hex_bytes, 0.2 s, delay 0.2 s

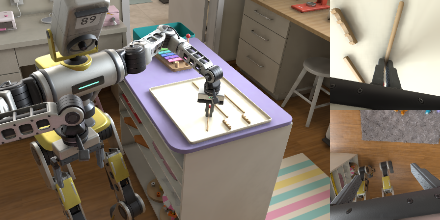R -215 701 691, 0 100 0, -77 0 -63, 110. L 216 919 1283, 1 100 5, -99 0 15, 7. Base. Camera 1719, 1 58 82, 100 -2 0

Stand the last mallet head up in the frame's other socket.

8008008008008008000007F67FE732800800800FFF800800800
